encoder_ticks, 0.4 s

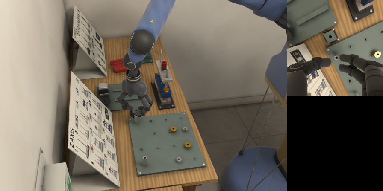R joints 113 15 -122 88 -65 24 11, 844 -28 77, -1 0 -100, -87 49 1, 20, tips 0 -22 159, 15 21 161, -15 21 160. Torso joints 555. Base. Camera 961 933 976, -12 -76 -64, -99 16 0
3332,2216,658,3045,1308,2316,2171,20,0,-22,159,15,21,161,-15,21,160,555,0,0,2048

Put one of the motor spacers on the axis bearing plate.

3329,2217,658,3049,1313,2305,2174,20,0,-22,159,15,20,161,-15,21,160,555,0,0,2048
